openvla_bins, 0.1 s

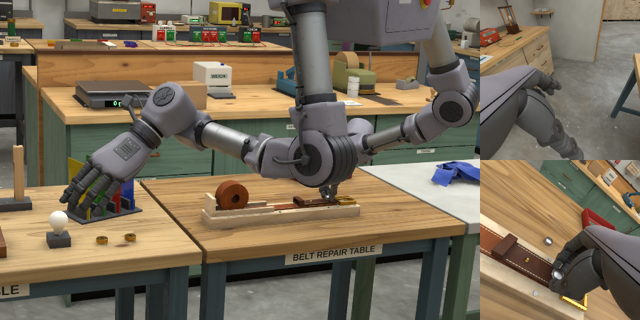R 248 97 2105, -6 97 25, -35 -25 90, 16, tips 14 30 124, 22 60 125, 5 61 125, -12 43 56, -28 40 51. L -279 62 1387, -48 76 43, 44 -21 87, 96, tips 15 12 123, 26 -105 124, 5 -106 125, -16 -106 122, -40 -102 103. Base. Camera 682, 6 -96 -26

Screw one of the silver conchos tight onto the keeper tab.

128 128 128 126 166 139 3 128 128 128 128 128 128 128 128 128 128 128 128 128 128 128 128 128 128 128 128 128 255 128 128 128 128 128 128 128 128 128 128 128 128 128 128 128 128 128 128
